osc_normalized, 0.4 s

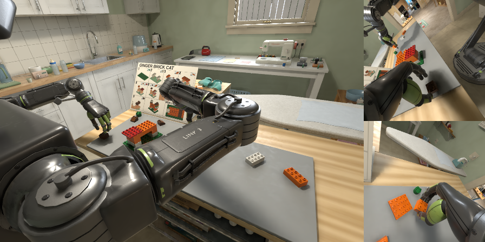R 564 -122 88, 2 -2 -100, 79 -62 3, 25, tips 15 25 124, 24 65 125, 7 65 125, -9 41 57, -21 40 52. L 387 300 60, 1 -3 -100, -6 100 -3, 46, tips 15 -16 124, 24 -77 125, 6 -77 125, -10 -40 66, -21 -39 59. Base. Camera 0 -407 490, 72 47 -51, 52 -86 -6

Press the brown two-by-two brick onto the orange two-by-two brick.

[-0.113, 0.586, 0.081, -0.001, -0.008, 0.318, 0.79, 0.000, 0.000, 0.000, 0.000, 0.000, 0.000, 0.000, 0.000, 0.000, -0.006, 0.004, -0.002, -0.005, 0.010, -0.010, 0.000, 0.000, 0.000, 0.000, 0.000, 0.000, 0.05, 0.000, 0.000, 0.000, 0.000, 0.000, 0.000, 0.000, 0.000, 0.000, 0.000, 0.000, 0.000, 0.000, 0.000, 0.000, 0.000, 0.000, 0.000]
